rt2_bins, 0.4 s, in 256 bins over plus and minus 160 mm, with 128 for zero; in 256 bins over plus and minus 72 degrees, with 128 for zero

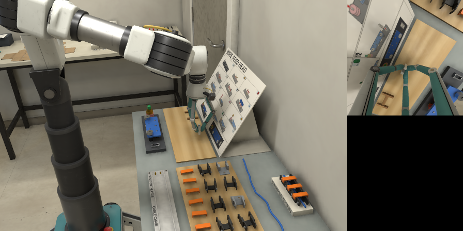R 504 -25 40, 0 0 -100, -100 7 0, 4, tips 0 -10 199, 4 6 198, -6 5 198. Camera 279 -1098 715, 11 87 -49, 99 -15 -5

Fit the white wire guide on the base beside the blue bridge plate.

0 105 122 138 128 130 101 255 128 128 128 129 127 128 128 128 128
